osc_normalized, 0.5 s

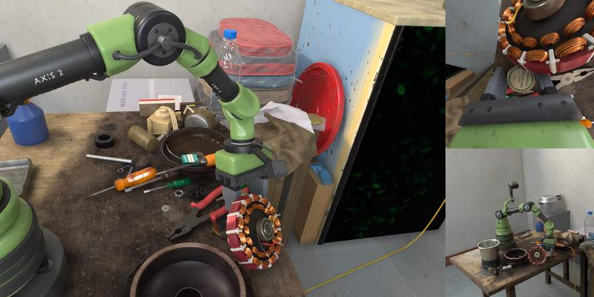R 345 -205 42, -16 -28 -95, -94 33 6, 52. Camera -67 -388 455, 71 42 -56, 55 -83 7

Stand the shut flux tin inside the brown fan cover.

[0.098, 0.205, 0.359, -0.136, -0.100, 0.484, 0.11]
